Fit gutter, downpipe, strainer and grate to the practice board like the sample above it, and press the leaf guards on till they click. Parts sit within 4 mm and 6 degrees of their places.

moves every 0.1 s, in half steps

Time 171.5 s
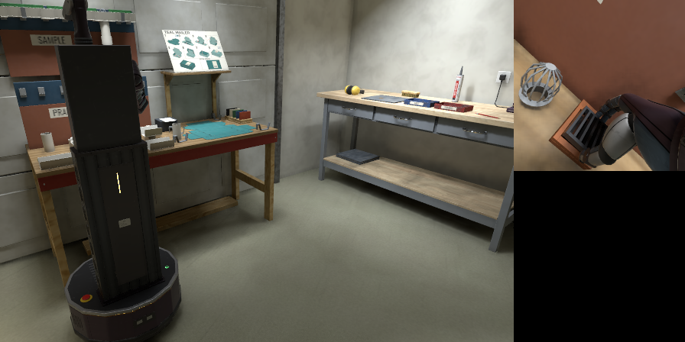C521 R285624754501600504439497579052t514505605i520570605m505569605r491535547l482535543e347569688

R497504500513494498500
R497504500507496498500
R499504499
R500502494
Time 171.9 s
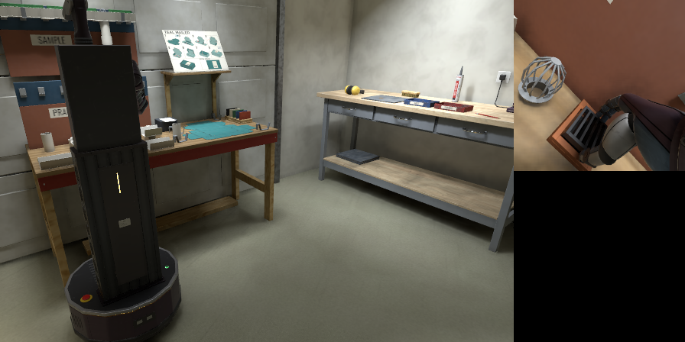C521 R285626755502599510436494577052t514505605i520570605m505569605r491535547l482535543e346569688

R500502492
R500502494494500500500
R500502500487500502500
R499504501487500502500
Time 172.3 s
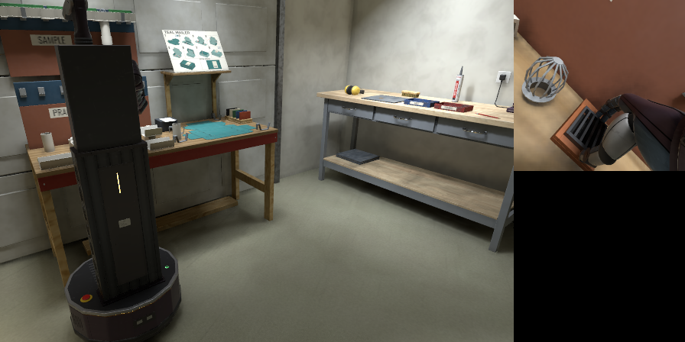C521 R285627754502600505436497577052t514505605i520570605m505569605r491535547l482535543e345569688

R499502501493500502500
R500500500497500500500
hold
R500498497
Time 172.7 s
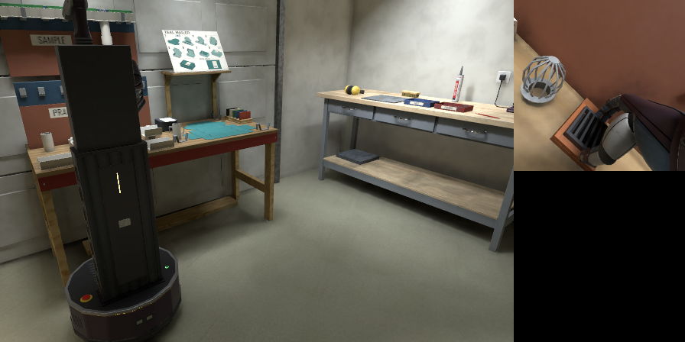C521 R284627755501600502436499577052t514505605i520570605m505569605r491535547l482535543e343567688

hold
Rt500509500i500496500m500495499r500501500
Rt500503500i500499500m500498500
R500496497t500499500i500501500m500501500r500499500
Rt500497500i500503500m500503500r500499500
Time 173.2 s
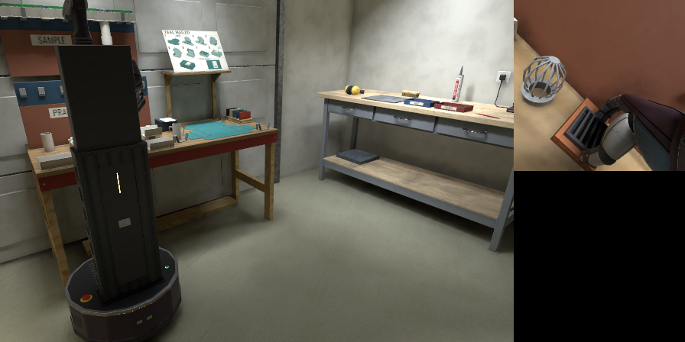C521 R285627755501600502436499577054t513504604i520571605m505570605r491535547l482535543e343567688

Rt500495500i500505500m500505500
Rt500491500i500510500m500511500r500500503l500500502
Rt499495500i500508500m500509500r500499503l500499503
Rt499499500r500499506l500498505
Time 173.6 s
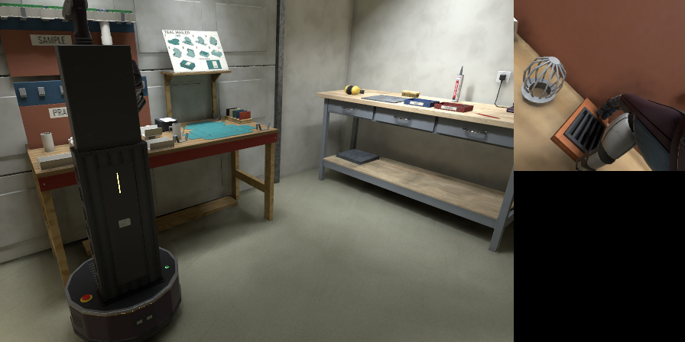C521 R285627755501600502436499577071t513496605i520580605m506579605r492534549l482534545e343567688

Rm500501500l500499503
R500494497l500500503
R501468496r500500502
R505440491r500500502
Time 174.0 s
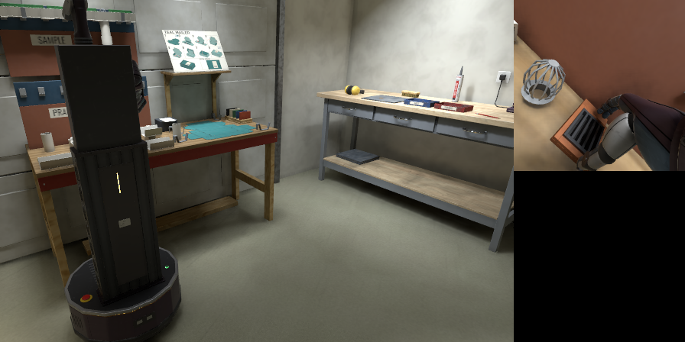C521 R284625755501600502436499577070t513498605i520581605m506580605r492534554l482533548e345567689

R516418479l501500501e563494516
R526406464
R531398456
R531402453l500499501
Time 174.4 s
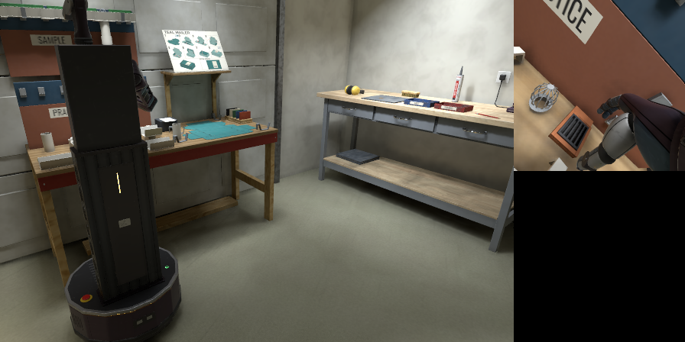C521 R289605749501600503436498577070t513498605i520581605m506580605r492534555l482533549e360566692

R526420462
R520438472e535478512
R510466482e520480510
hold
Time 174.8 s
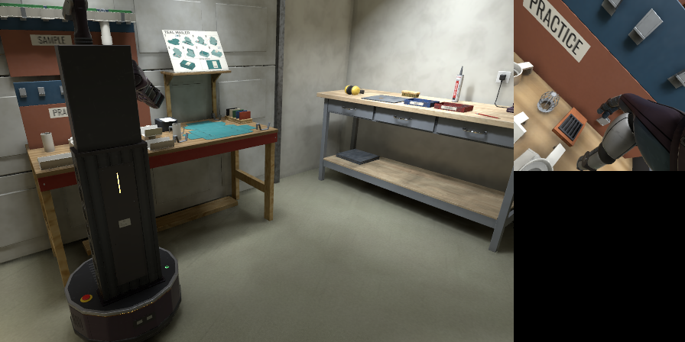C521 R294593743501600503436499577070t513498605i520581605m506580605r492533555l482533550e367563694

R500498497
R499498499
hold
R502496494
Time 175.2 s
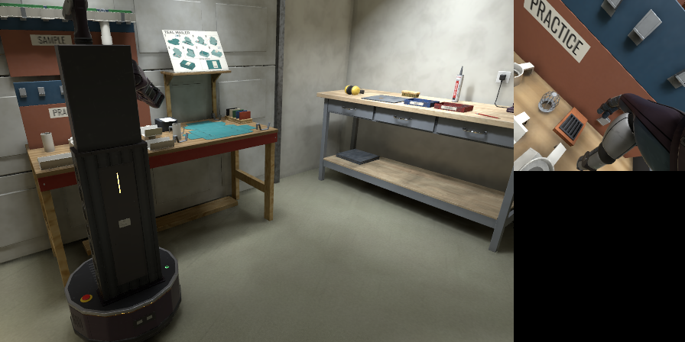C521 R294593743501600502436499577070t513498605i520581605m506580605r492533555l482532550e367562694

R511492491504502501500
R520486483509504502500e537498498
R531480471512506505500e552496496
R537476458515506508500e566492492
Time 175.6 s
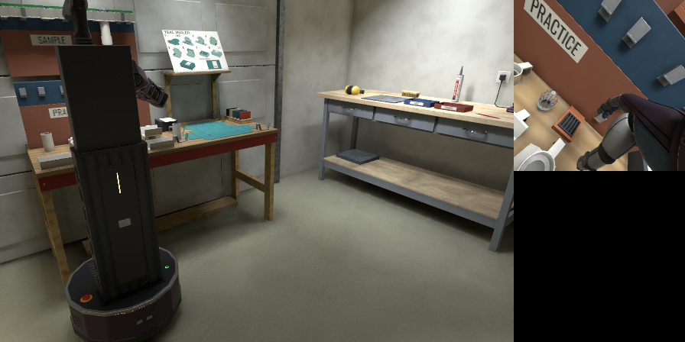C521 R298590740499600507438494578070t513498605i520581605m506580605r492533555l482532550e374562694

R539474447515506510500e574488489
R540472434513504512500e577482486
R538472424511502512500e573478484
R535476421509498511500e566476483
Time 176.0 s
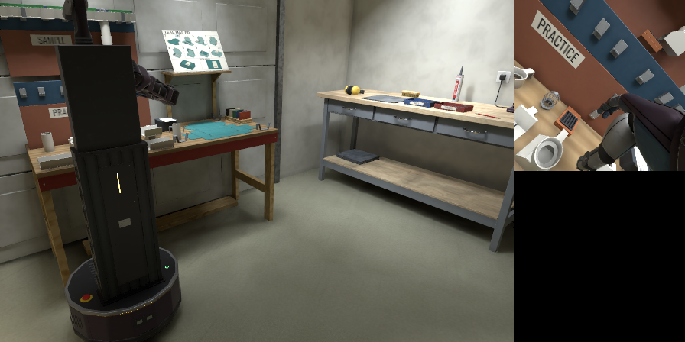C521 R306584727491598518442480579070t513498605i520581605m506580605r492533555l482532550e390559691

R528482429505496510500e556476485
R522486439502496507500e543478488
R513490458500498506500e526484491
R506494478
